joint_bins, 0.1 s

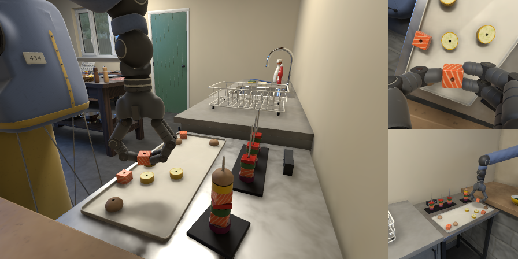R joints 113 45 -117 117 -74 9 143, 683 -253 92, 1 0 -100, 96 28 1, 27, tips 0 -27 158, 15 24 159, -15 23 160. Torso joints 657. Camera 917 -664 340, -24 91 -34, 97 25 1

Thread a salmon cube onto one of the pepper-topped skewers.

133 121 122 119 133 135 108 22 128 128 128 128 128 128 128 128 128 128
